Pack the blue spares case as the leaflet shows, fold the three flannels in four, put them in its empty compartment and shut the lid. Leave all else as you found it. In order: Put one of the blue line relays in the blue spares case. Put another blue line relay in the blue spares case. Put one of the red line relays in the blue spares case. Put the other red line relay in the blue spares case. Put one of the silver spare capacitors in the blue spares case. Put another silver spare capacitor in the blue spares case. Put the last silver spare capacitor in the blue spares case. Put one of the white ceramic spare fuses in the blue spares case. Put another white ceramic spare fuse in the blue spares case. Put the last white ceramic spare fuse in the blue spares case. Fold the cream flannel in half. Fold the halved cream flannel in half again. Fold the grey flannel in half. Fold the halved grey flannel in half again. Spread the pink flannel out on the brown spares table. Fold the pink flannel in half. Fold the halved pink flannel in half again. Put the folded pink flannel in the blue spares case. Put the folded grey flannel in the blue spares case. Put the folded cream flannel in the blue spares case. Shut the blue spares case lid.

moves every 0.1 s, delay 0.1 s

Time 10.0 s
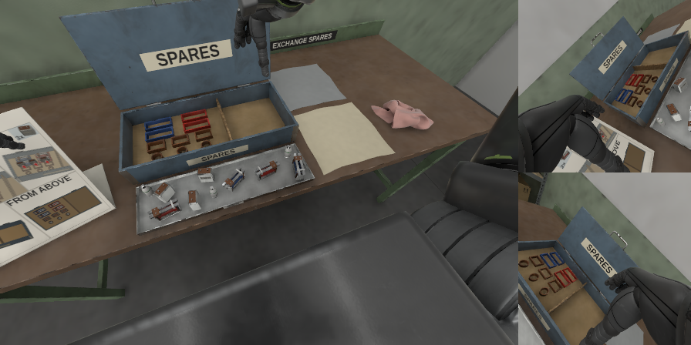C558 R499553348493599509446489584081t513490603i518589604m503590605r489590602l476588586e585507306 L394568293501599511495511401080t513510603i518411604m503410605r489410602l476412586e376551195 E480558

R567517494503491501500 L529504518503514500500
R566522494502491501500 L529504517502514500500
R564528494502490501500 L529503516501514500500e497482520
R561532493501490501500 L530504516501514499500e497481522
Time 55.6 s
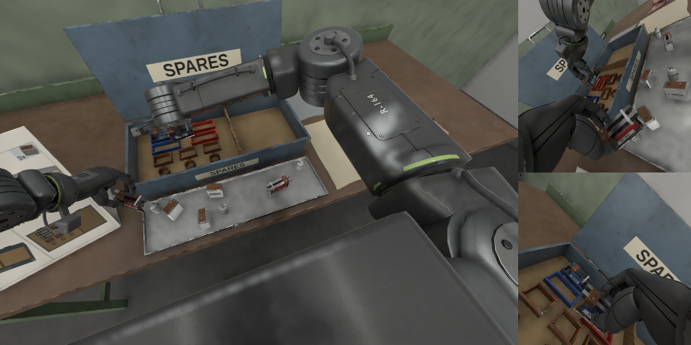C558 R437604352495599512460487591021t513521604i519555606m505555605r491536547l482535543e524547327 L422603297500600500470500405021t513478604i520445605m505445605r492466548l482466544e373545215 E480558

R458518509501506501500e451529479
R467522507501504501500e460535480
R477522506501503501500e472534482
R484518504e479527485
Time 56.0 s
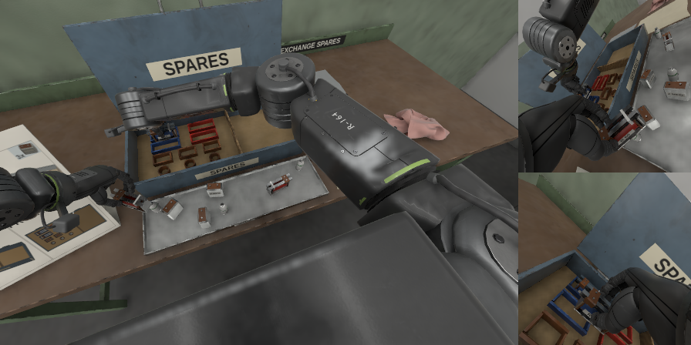C558 R425611355496599513465486593021t513521604i519555606m505555605r491536547l482535543e510557321 L422603297500600500470500405021t513478604i520445605m505445605r492466548l482466544e373545215 E480558

R491512502
R496506500500501500500
hold
hold
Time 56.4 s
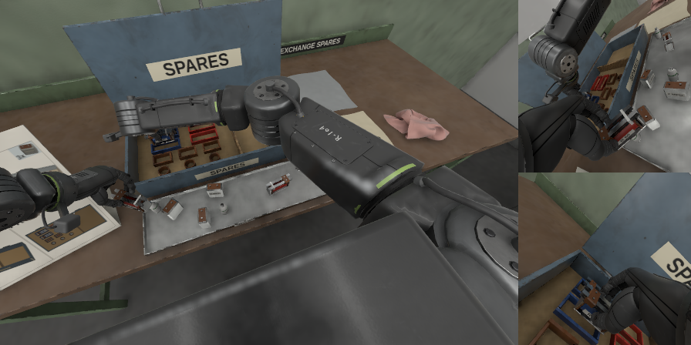C558 R422614355495599513467486593021t513521604i519555606m505555605r491536547l482535543e507561318 L422603297500600500470500405021t513478604i520445605m505445605r492466548l482466544e373545215 E480558

hold
Rt501522493i499488496
hold
R502499500 Lt501479493i499508498m499513494r499499499l500499499
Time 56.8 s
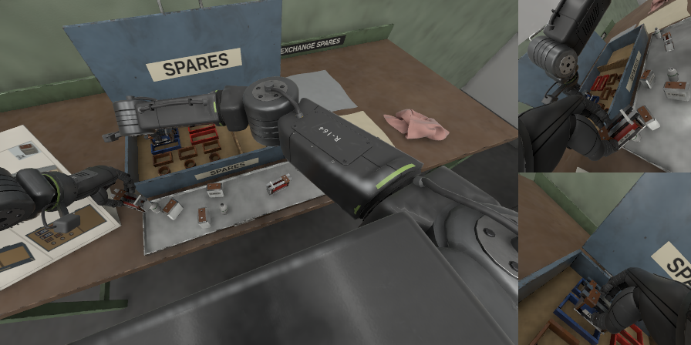C558 R422614355496599513467486593021t513521604i520554606m505555605r491536547l482535543e507561318 L422603297500600500470500405021t513478604i520445605m505445605r492466548l482466544e373545215 E480558

R501501500501499501500
R501504500e500508499
R501506500e500512498
R500508500501499501500e500513497
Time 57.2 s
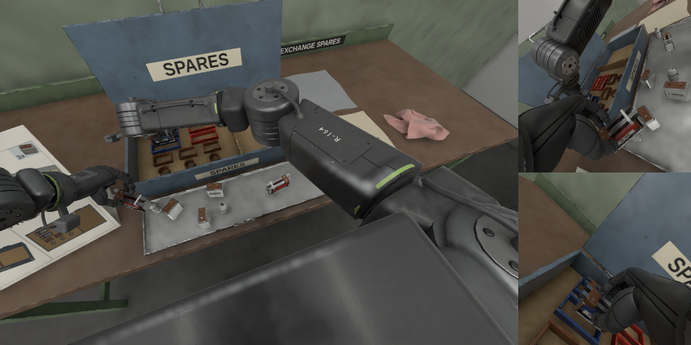C558 R422615356495599513466486593021t512521604i520554606m505555605r491536547l482535543e507561318 L422603297500600500470500405021t513478604i521445605m505446605r491465547l482465543e373545215 E480558

R500508500501499502500
R500508500
R501506500
R501505500501500501500e499509497
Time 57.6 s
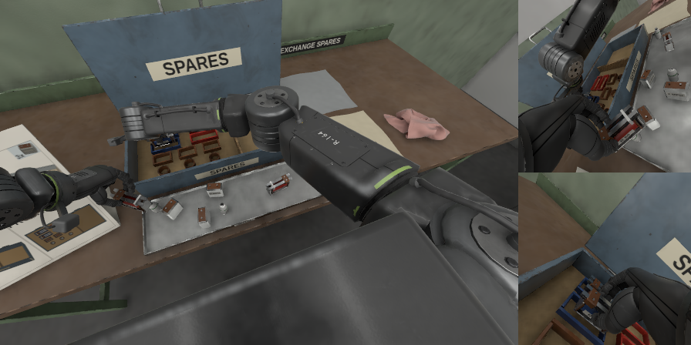C558 R421618356493599514466484593021t512521604i520554606m505555605r491536547l482535543e507565318 L422603297500600500470500405021t513478604i521445605m505446605r491465547l482465543e373545215 E480558

hold
hold
hold
hold
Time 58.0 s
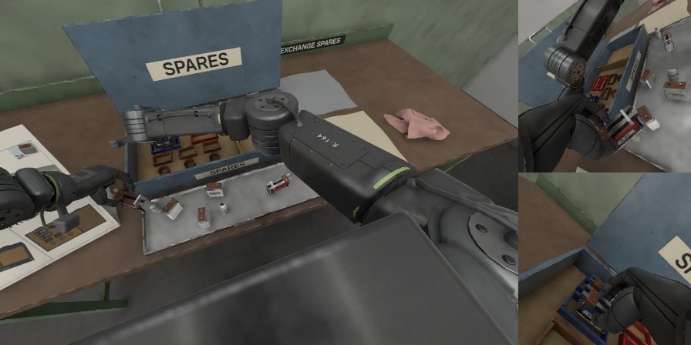C558 R421619356493599515466483593021t512521604i520554606m505555605r491536547l482535543e507567317 L422603297500600500470500405021t513478604i521445605m505446605r491465547l482465543e373545215 E480558

Rt503522493
hold
R502498499
hold
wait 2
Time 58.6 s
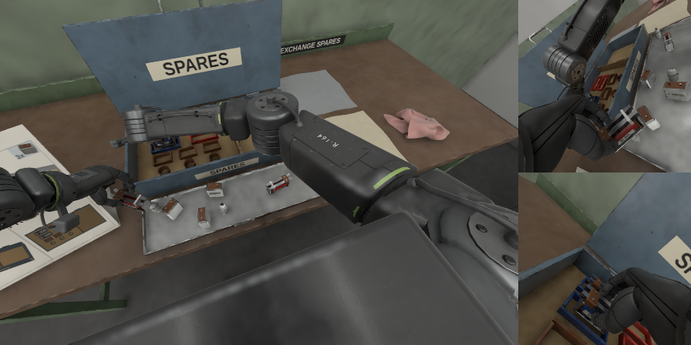C558 R421619356493599515466483593021t513521604i520554606m505555605r491536547l482535543e508567317 L422603297500600500470500405021t513478604i521445605m505446605r491465547l482465543e373545215 E480558

hold
R502499499
R502500499
R502502499
R501503499
R501504499
R501504499
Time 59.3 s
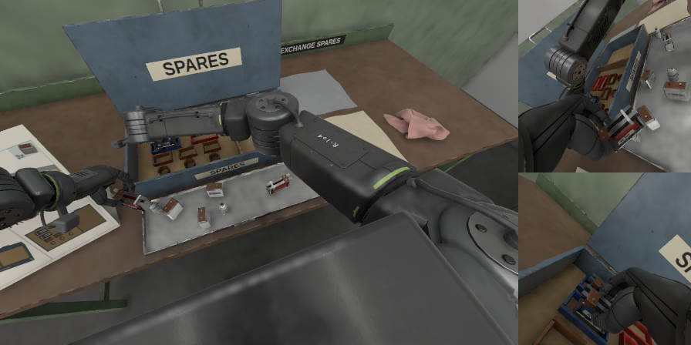C558 R421620356493599515466483593021t513521604i520554606m505555605r491536547l482535543e508567317 L422603297500600500470500405021t513478604i521445605m505446605r491465547l482465543e373545215 E480558

R502504499
R502504499
R502504499
R501504499
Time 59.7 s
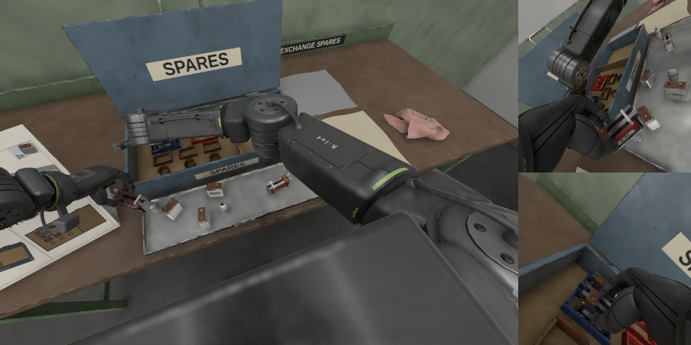C558 R421622356493599515466484593021t513521604i520554606m505555605r491536547l482535543e507569317 L422603297500600500470500405021t513478604i521445605m505446605r491465547l482465543e373545215 E480558

R501504499 Lt500479493m500512495r500499500
R501503499
R502502500
R502501500
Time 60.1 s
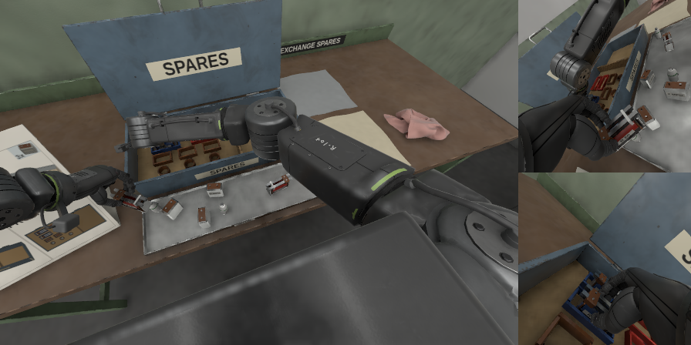C558 R421623356493599515466483593021t513521604i520554606m505555605r491536547l482535543e507569316 L422603297500600500470500405021t513478604i521445605m506445605r491464547l482465543e373545215 E480558

hold
hold
Rt502514497i499493498m500495498
Rt500502500i500499500m500499500
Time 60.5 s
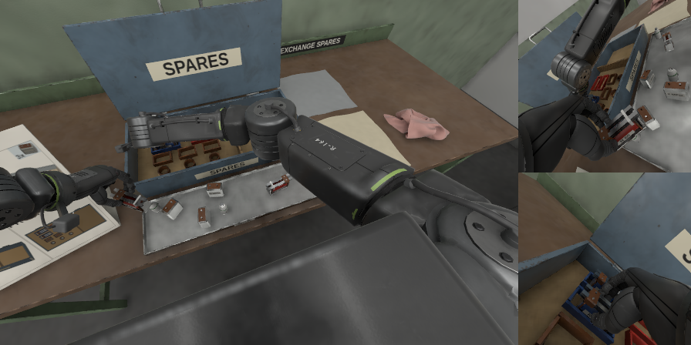C558 R421623356493599515466483593021t513521604i520554606m505555605r491536547l482535543e507570316 L422603297500600500470500405021t513478604i521445605m506445605r491464547l482465543e373545215 E480558

Rt500499500i500501500m500501500
Rt500498500i500501500m500501500
Rt500498500i500502500m500502500
R501500499t500498500i500502500m500502500
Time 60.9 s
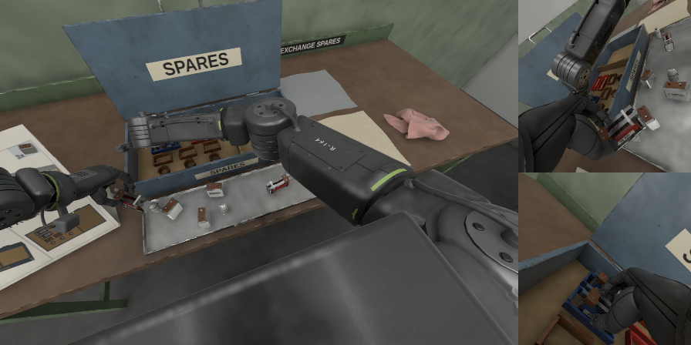C558 R421624356493599515466484593025t513519605i520557606m505557605r491536547l482535543e507570316 L422603297500600500470500405021t513478604i521445605m506445605r491464547l482465543e373545215 E480558

Rt500497500i500503500m500503500
Rt500499500i500503500r500499502l500499502
Rt500501500l501498503
Rr500498505l500498505
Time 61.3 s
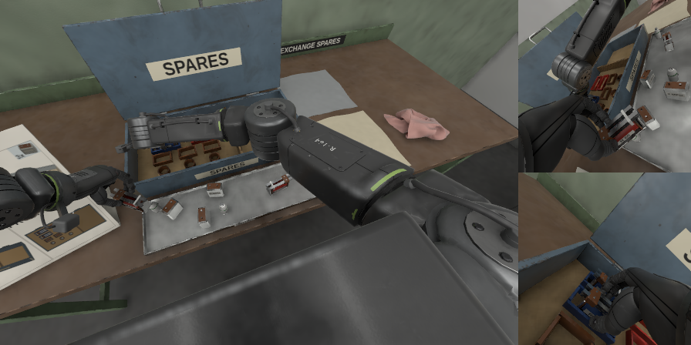C558 R421624356493599515466483593030t513517605i521560606m506560605r491535549l482534545e507570316 L422603297500600500470500405021t513478604i521445605m506445605r491464547l482465543e373545215 E480558

Rr500500504l500500503
Rr500500503l500500502
Rr500500502l500500501
Rl500500501
Rr500500502l500500501
Rl501500501
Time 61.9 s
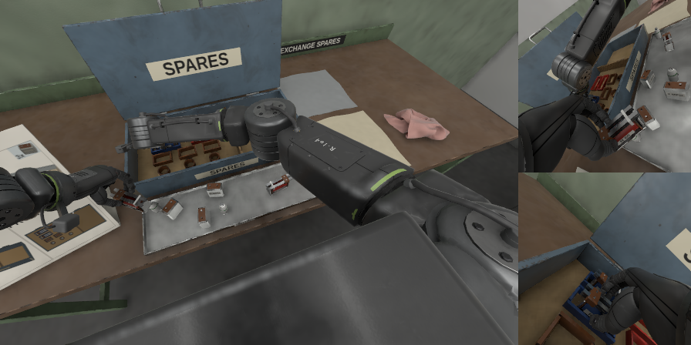C558 R421624356493599515466483593029t513518605i521560606m506560605r491535554l481533549e507570316 L422603297500600500470500405021t513478604i521445605m506445605r491464547l482465543e373545215 E480558

R502498499r500500501
R502493499r500499501l501500501
R502485499
R502473499 Lt502479493
R503463499
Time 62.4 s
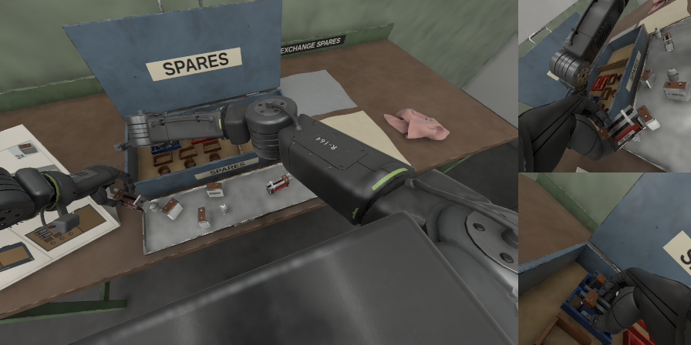C558 R421621356493599515466483593029t513518605i521560606m506560605r491534556l482533550e507569317 L422603297500600500470500405021t513478604i521445605m506445605r491464547l482465543e373545215 E480558

R509462498500496500500
R516468497499490499500e524483517
R524477496499484498500e536486521
R530484495498480498500e543487522
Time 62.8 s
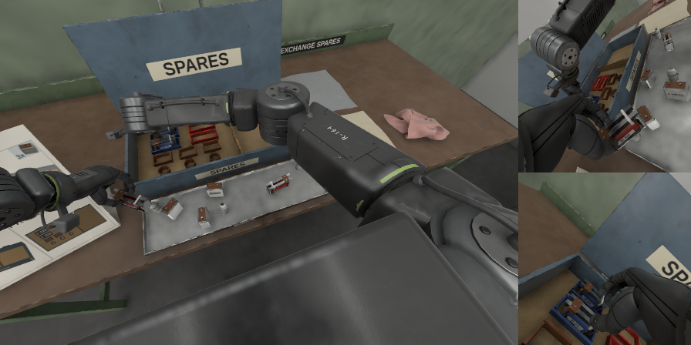C558 R425610356492599514458484589029t513518605i521560606m506560605r491534556l482533550e515563322 L422603297500600500470500405021t514478604i521445605m506445605r491464547l482465543e373545215 E480558

R533488494498477498500
R535489494498476498500
R536489493498476498500
R537489493498476498500
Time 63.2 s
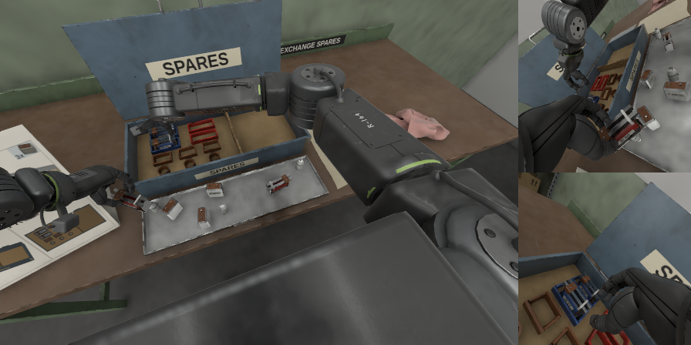C558 R434606354492599511439486578029t513518605i521560606m506560605r491534556l482533550e526560327 L422603297500600500470500405021t514478604i521445605m506445605r491464547l482465543e373545215 E480558

R537489493498476498500
R537489494498476498500
R536489494498476498500
R536490493498476498500
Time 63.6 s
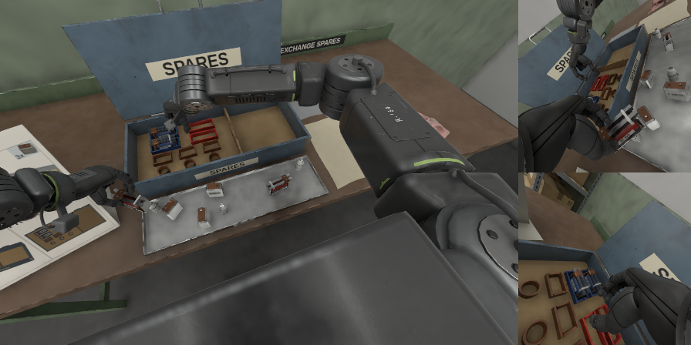C558 R445603352492599507420489559029t513518605i521560606m506560605r491534556l482533550e542558331 L422603297500600500470500405021t514478604i521445605m506445605r491464547l482465543e372545215 E480558

R533490494498478498500e535488500
R529492494499480498500e529490499
R523493496499484499500
R518495496499488499500
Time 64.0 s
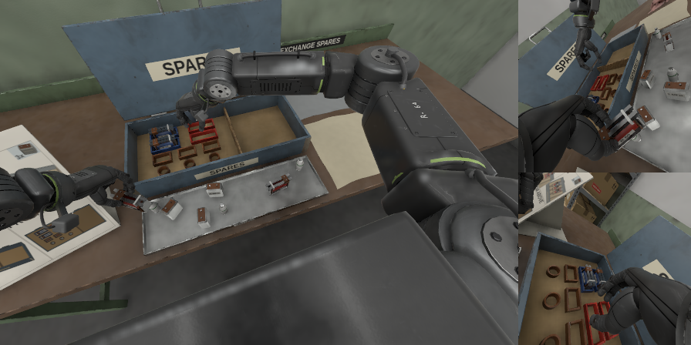C558 R456600350493600504408492538029t513518605i521560606m506560605r491534556l482533550e554554331 L422603297500600500470500405021t514478604i521445605m506445605r491464547l482465543e372545215 E480558

R511496498
hold
R503499499
R502499499500499500500
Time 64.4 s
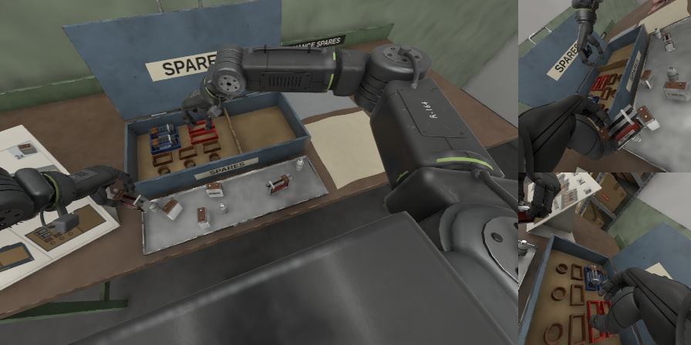C558 R459599349493600502405493530029t513518605i521560606m506560605r491534556l482533550e558554330 L422603297500600500470500405021t514478604i521445605m506445605r491464547l482465543e372545215 E480558

hold
hold
hold
R504500498500497500500t500497500i499503500m500504500 L502498503500499500500
R507500497500494499500t500492500i499507500m500508500 L503498507501497500500
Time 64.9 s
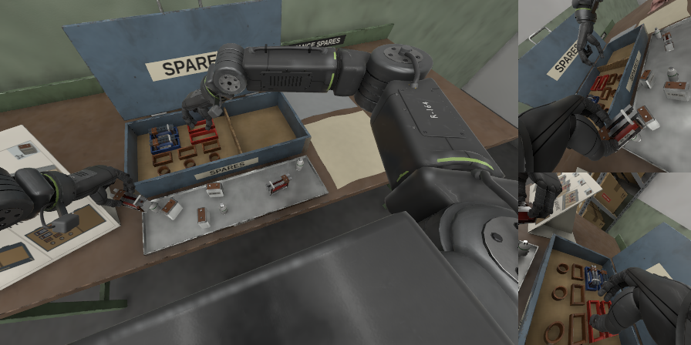C558 R459599349493600502405493529029t513518605i521560606m506560605r491534556l482533550e559554330 L422603297500600500470500405021t514478604i521445605m506445605r491464547l482465543e372545215 E480558

R513500496500489499500 L505497512502495500500
R517501494500484499500 L507496516502493500500
R520501492500480499500 L508495521503492499500
R523501491500478499500 L508495524503491499500
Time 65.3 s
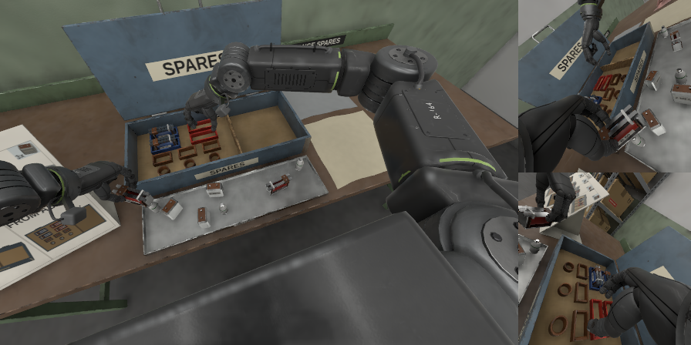C558 R463599348494600502402494517044t513511605i520567606m506568605r491534556l482533550e563555330 L423602302500600502475502403021t514478604i521445605m506445605r491464547l482465543e372544221 E480558

R523500491500477499500 L508495525504491499500
R524501491500476499500 L509495525504490500500
R524501491501475499500 L509494526504490500500
R524501491501475499500 L509495526504490500500
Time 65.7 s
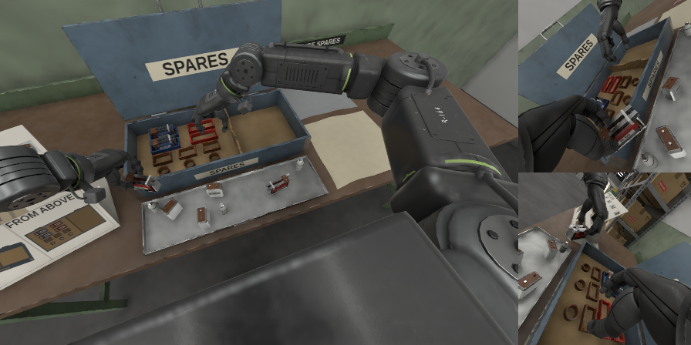C558 R469599345495600501400495494044t513511605i520567606m506568605r491534556l482533550e566556329 L425601309500600505484505401021t514478604i521445605m506445605r491464547l482465543e373542228 E480558

R524501491500476499500e509504497 L509495526503491499500
R524501491500476499500e506503498 L509496526503491499500
R524501491500476499500e506502498 L510496526503491499500
R524501490501476499500 L510497527504491500500e511495532
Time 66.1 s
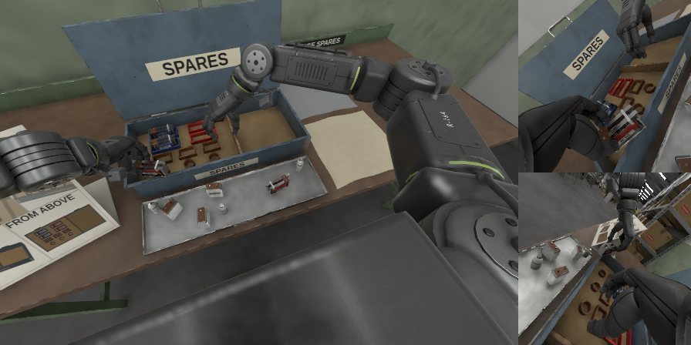C558 R477600343496600500406496467044t513511605i520567606m506568605r491534556l482533550e570558327 L428600318500600508495508400021t514478604i521445605m506445605r491464547l482465543e375541238 E480558

R524501490500476498500 L511499526504492500500
R524501491500476498500 L512500526503492501500
R524501491500476498500e501497500 L512500525503493501500
R523501491501476499500e500491501 L512500525503493500500
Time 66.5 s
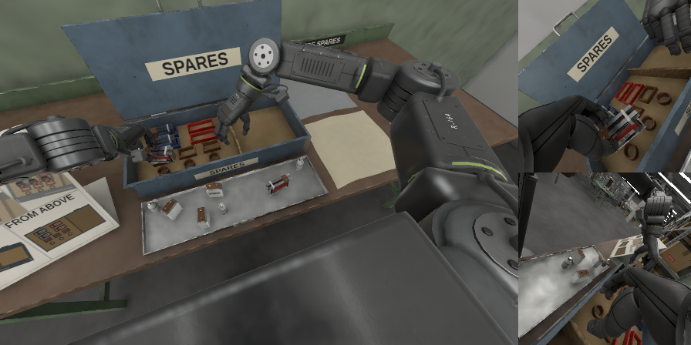C558 R486600339497600500420498440044t513511605i520567606m506568605r491534556l482533550e572559327 L432599328499599512506512401021t514478604i521445605m506445605r491464547l482465543e380540251 E480558

R522501491501476499500e500488501 L512500526503493500500
R520501491500476498500e497486502 L512501525503493500500
R518502491500476498500e494486503 L512501525503494501500
R517502491500476498500e494481503 L512501525503494501500
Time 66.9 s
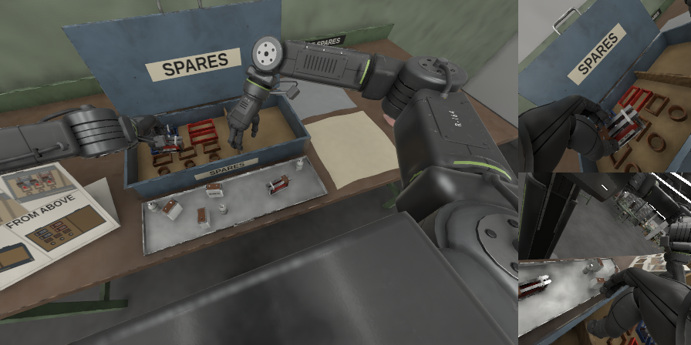C558 R493602337499600500439499420044t513511605i520567606m506568605r491534556l482533550e572555327 L435600337498599514514515402021t514478604i521445605m506445605r491464547l482465543e385541260 E480558

R518504489501476499500 L512501526503494500500
R520506487501476499500 L512501526503493500500
R521509485501476500500e497472500 L512501526503493500500
R520510485501476500500e496473500 L511501525503493501500
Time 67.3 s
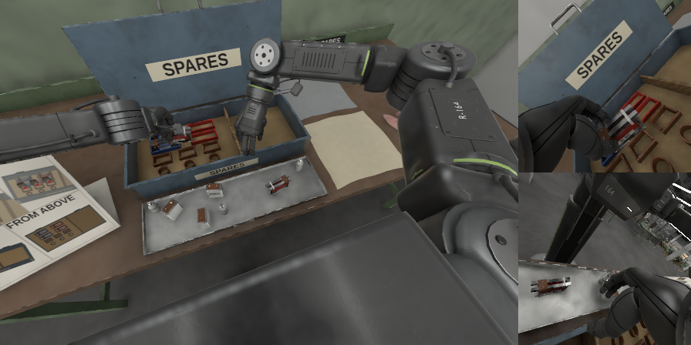C558 R498603334500600500460500408044t513511605i520567606m506568605r491534556l482533550e572550327 L439601345497599517519517403021t514478604i521445605m506445605r491464547l482465543e389542266 E480558

R518511485501476500500e494476500 L510502525503493501500
R516511485502476499500e491482501 L509503526503494501500
R514511486502476499500e490483501 L508505526503496500500
R514511486502476500500e489485501 L507506526502497500500
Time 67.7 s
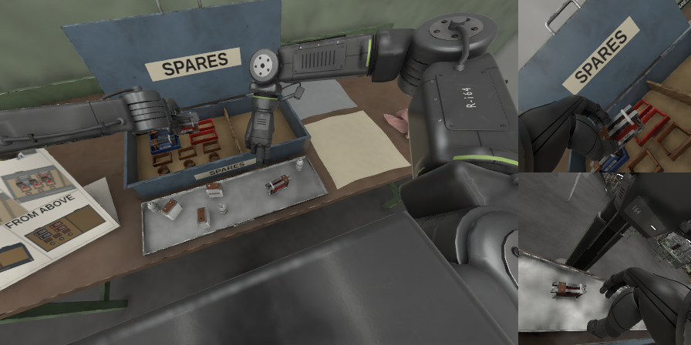C558 R505607329499600502490502401044t513511605i520567606m506568605r491534556l482533550e570540327 L443602355494598519527520406021t514478604i521445605m506445605r491464547l482465543e398544275 E480558

R514511486501476500500e489487501 L505507526502498500500
R514511485501476500500e488488501 L503508525502498500500
R514511485501476499500e488487501 L502510525502498501500
R514511486501477499500e488485500 L502510525
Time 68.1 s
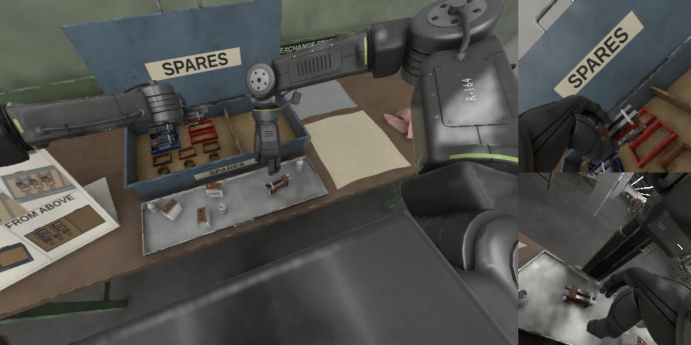C558 R509610325498600503514503401044t513511605i520567606m506568605r491534556l482533550e568537327 L444604363493598520530521407021t514478604i521445605m506445605r491464547l482465543e402546279 E480558

R513510487501479500500e487486500 L502509523502499501500
R511508489501482500500e488485499 L502507519502499500500
R508506491501486500500e490490500 L501505515
R506504493501489500500 L501503510
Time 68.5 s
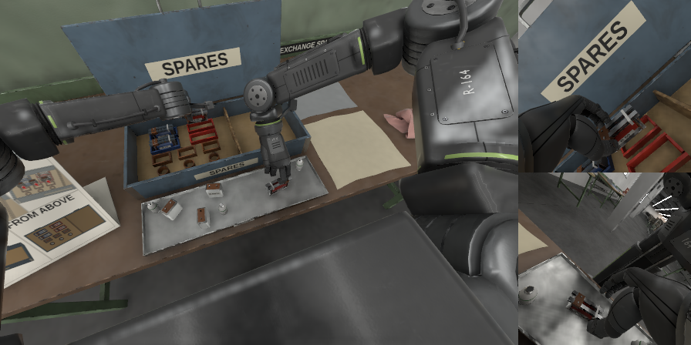C558 R513614321498600504538505408044t513511605i520567606m506568605r491534556l482533550e564532327 L445608371492597522531523408021t514478604i521445605m506445605r491464547l482465543e408549283 E480558

R503502495 L501502506501499500500
hold
hold
hold
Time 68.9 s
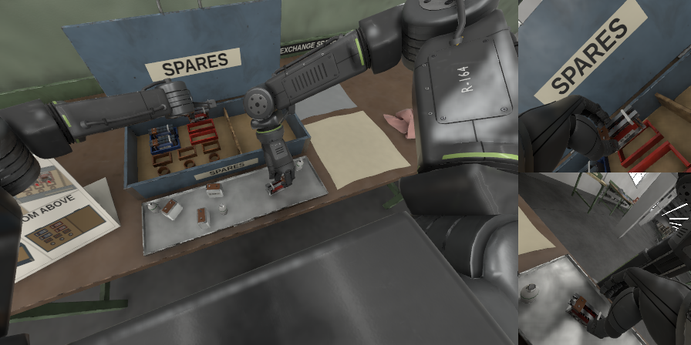C558 R514615319497600504547505412044t513511605i520567606m506568605r491534556l482533550e563531327 L445609374492597522532524408021t514478604i521445605m506445605r491464547l482465543e410551285 E480558

hold
hold
L499499498
R499500499 L498498498
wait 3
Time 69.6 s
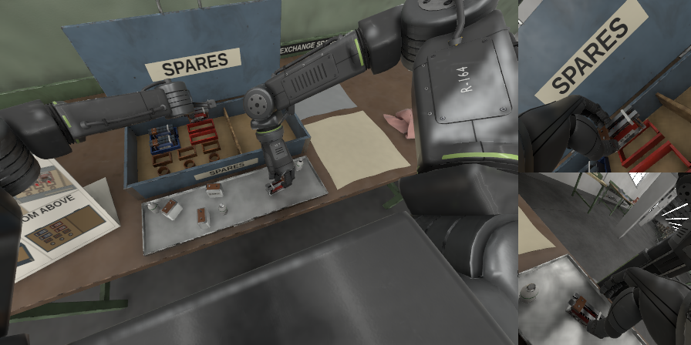C558 R514616319497600504547505412044t513511605i520567606m506568605r491534556l482533550e563531327 L445609374492597523532524408021t514478604i521445605m506445605r491464547l482465543e410551285 E480558

hold
L499501500500501500500
L498503501501502499500
L497506502501504498500
L497509503501505497500
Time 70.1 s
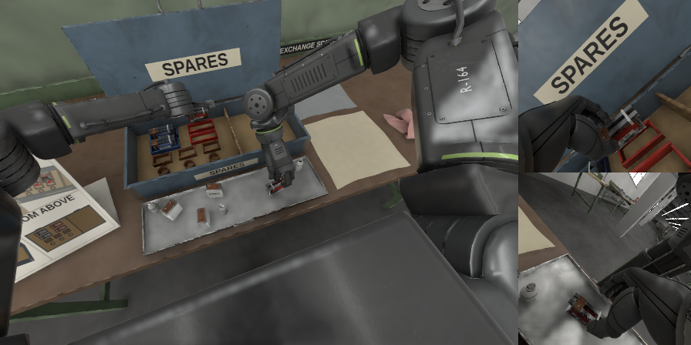C558 R514616319497600504547505412044t513511605i520567606m506568605r491534556l482533550e563531327 L444610375493597523531524408021t514478604i521445605m506445605r491464547l482465543e410551284 E480558

L497512504501504497500
L497514503501503498500
L498513503501502499500
L499512501
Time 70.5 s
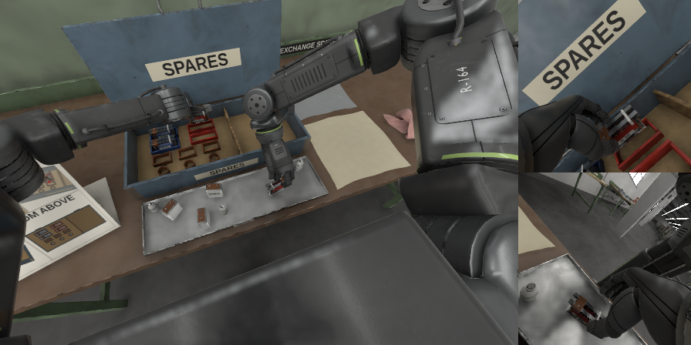C558 R514616319497600504547505412044t513511605i520567606m506568605r491534556l482533550e563531327 L444614376497597524528524407021t514478604i521445605m506445605r491464547l482465543e409554284 E480558

L500510500
L500507499
hold
hold
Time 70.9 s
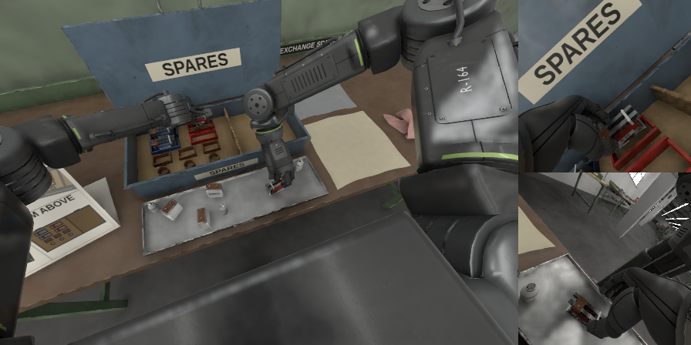C558 R514616319497600504547505412044t513511605i520567606m506568605r491534556l482533550e563531327 L443618377497597524527524407021t514478604i521445605m506445605r491464547l482465543e410556284 E480558

hold
L500499499
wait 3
L500500499
hold
L500502498
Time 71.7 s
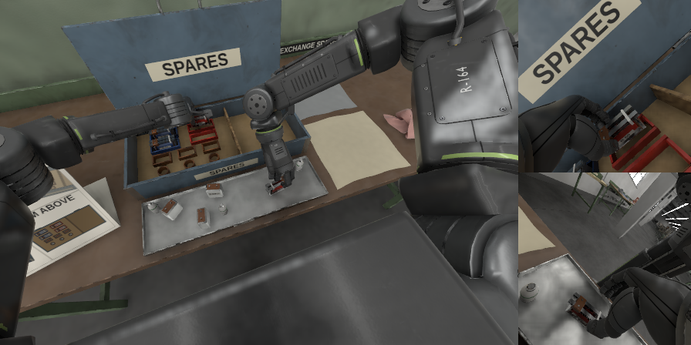C558 R514616319497600504547505412044t513511605i520567606m506568605r491534556l482533550e563531327 L443618377497597524527524407021t514478604i521445605m506445605r491464547l482465543e410557284 E480558

L499502498
L499504498
L499504499
L500504499
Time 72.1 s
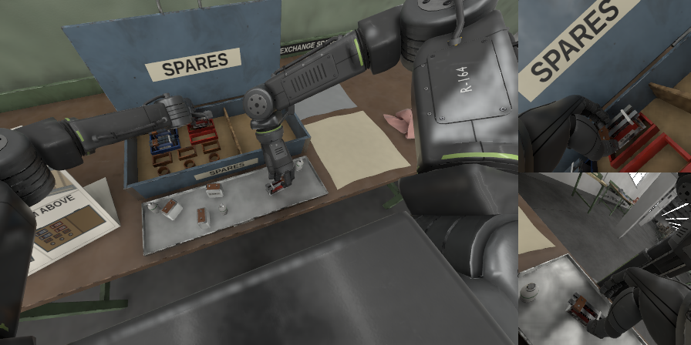C558 R514616319497600504547505412044t513511605i520567606m506568605r491534556l482533550e563531327 L443620377497597524527524407021t514478604i521445605m506445605r491464547l482465543e410558284 E480558

L500503499
L500503499
L500504499
L500504498
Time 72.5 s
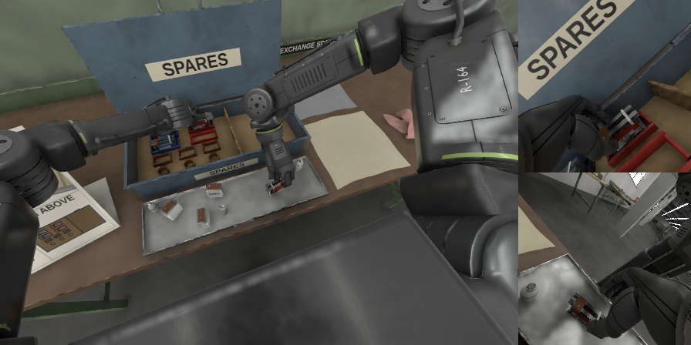C558 R514616319497600504547505412044t513511605i520567606m506568605r491534556l482533550e563531327 L443621377497597524527524407021t514478604i521445605m506446605r491464547l482465543e410559284 E480558

L500504498
L500505499
hold
L500502499e503499502
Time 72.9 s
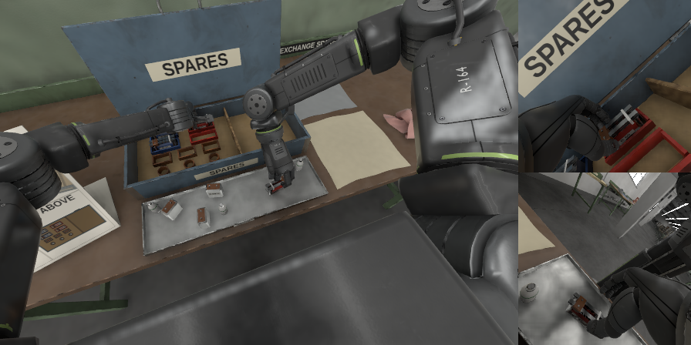C558 R514616319497600504547505412044t513511605i520567606m506568605r491534556l482533550e563531327 L443623377497597524527524407021t514479604i521445605m506446605r491464547l482465543e411560284 E480558

hold
hold
hold
hold
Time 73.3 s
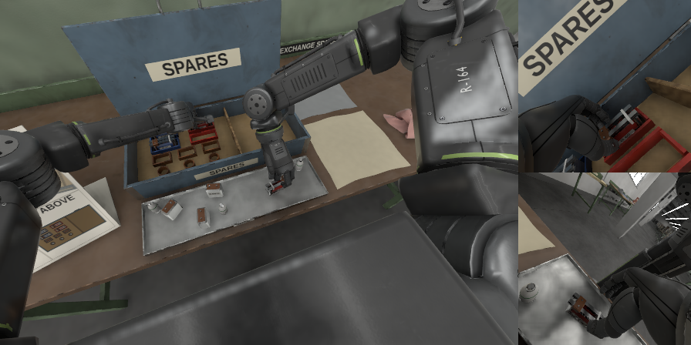C558 R514615320497600504547505412044t513511605i520567606m506568605r491534556l482533550e563531327 L443623377497597524527524407021t514479604i521444605m505445605r491464547l482465543e411559285 E480558

L500500499t500489497i500504499m499506498
Lt500501500i500501500m500501500
Li500499500m500499500
Lt500501500i500498500m500498500
Lt500501500i500497500m500498500
Lt500502500m500498500
hold
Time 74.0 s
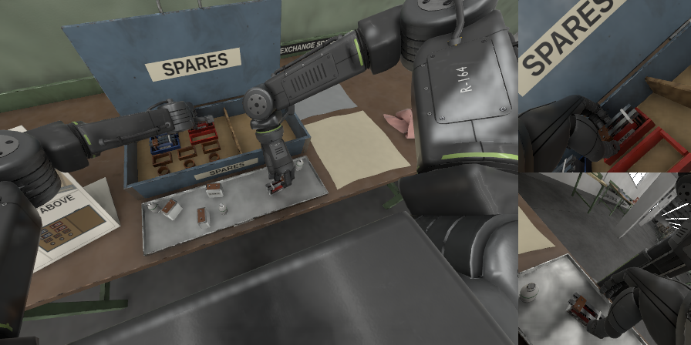C558 R514615319497600504547505412044t513511605i520567606m506568605r491534556l482533550e563531327 L443623377497597524527524407025t514481604i521442606m506443606r491464547l482465543e411559285 E480558

Lt500501500
hold
hold
L500496499m500499499
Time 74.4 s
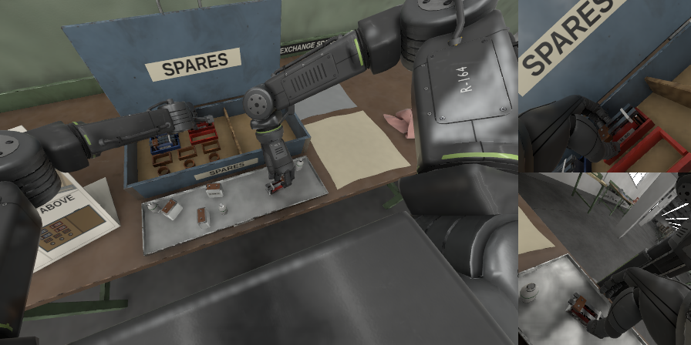C558 R514615319497600504547505412044t513511605i520567606m506568605r491534556l482533550e563531327 L443623377497597524527524407028t514482604i521441606m506442606r491464547l482465543e411559285 E480558

L500493499
L500488499
L500485499m501499500
L500482499
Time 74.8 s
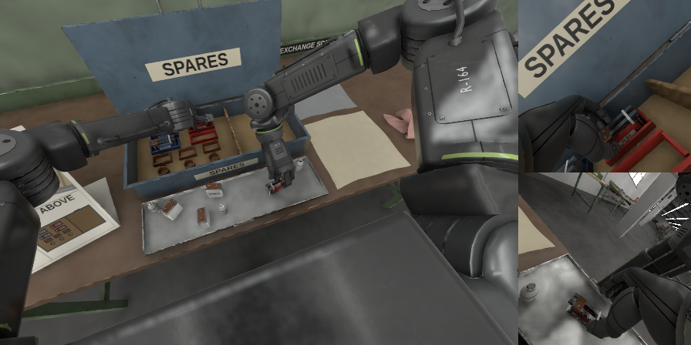C558 R514615319497600504547505412044t513511605i520567606m506568605r491534556l482533550e563531327 L443621377497597524527524407029t514482604i521441606m506441605r491464547l482465543e410558285 E480558

L500480499m500500501r500500501l500500501
L499481498t499499500i499500500l500501503
L499483498r500502505
L500486499m499500500r500501503l501501504
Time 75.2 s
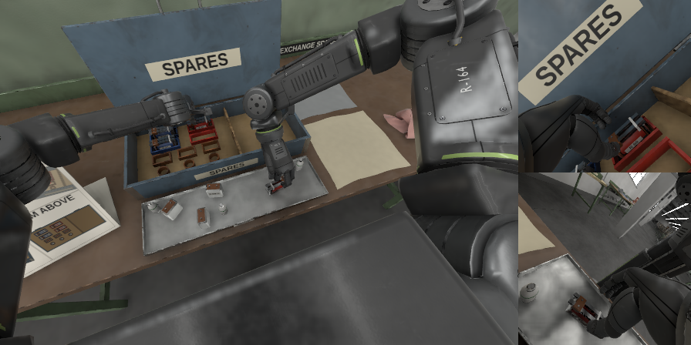C558 R514615319497600504547505412044t513511605i520567606m506568605r491534556l482533550e563531327 L443616377497597524527524407029t514482605i521441606m506441605r491464548l482465544e410555284 E480558

L500490499t499499500r500502504l500500503
L500493499r500501503
hold
Lr500500502l500500501
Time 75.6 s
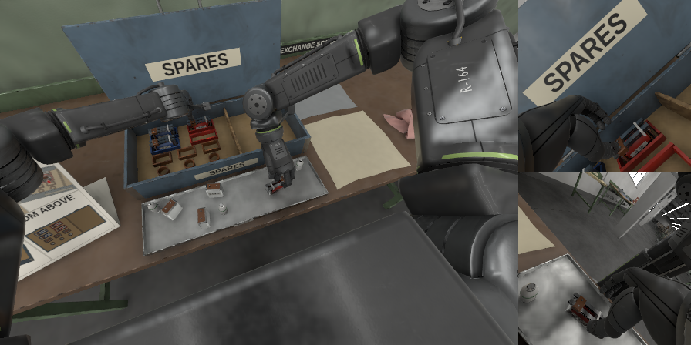C558 R514615319497600504547505412044t513511605i520567606m506568605r491534556l482533550e563531327 L443612377497597524527524407027t513481604i520441606m505441605r491467553l481466548e409553284 E480558

hold
Lr500500501
Lr500500501l501500501
L500498496500502500500t500505500i500495500m500494500l501501501
R500500499 L499496492499504500500t500506500i500494500
R500501499 L498491485498509500500e486489492
